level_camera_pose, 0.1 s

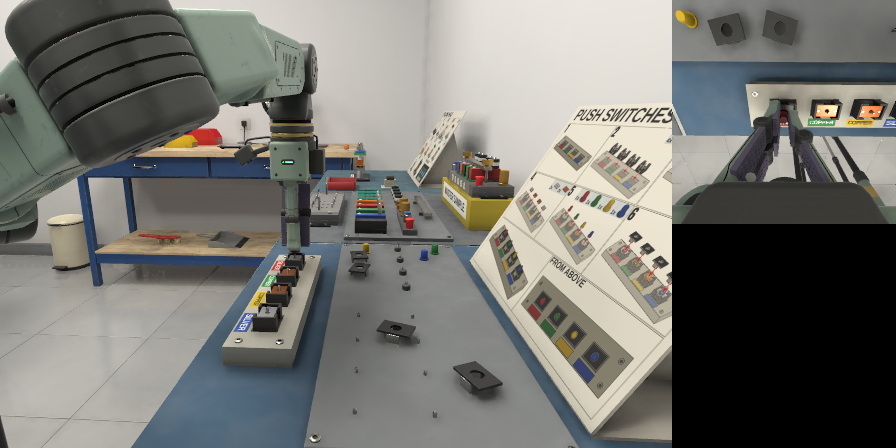R -64 184 639, 0 100 0, -7 0 -100, 9. Base. Camera 246, 0 25 97, 100 0 0
R484546410500600500493500400009 B500500500

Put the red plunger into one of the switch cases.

R484547410500600500493500400007
